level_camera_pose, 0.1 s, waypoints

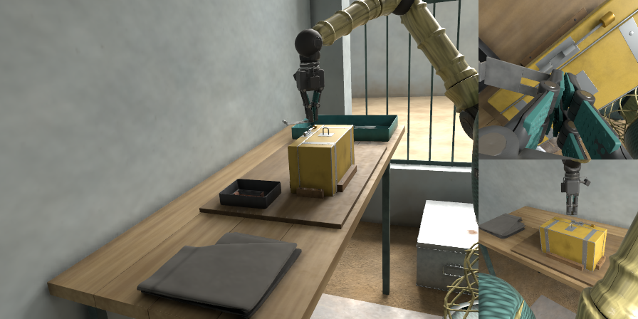R 214 282 1393, -1 100 0, 99 1 14, 1. Base. Camera 529, -3 28 96, 100 10 0
R554571598499600500599501514001 B500500500

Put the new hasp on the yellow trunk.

R561567597500600499599500489000
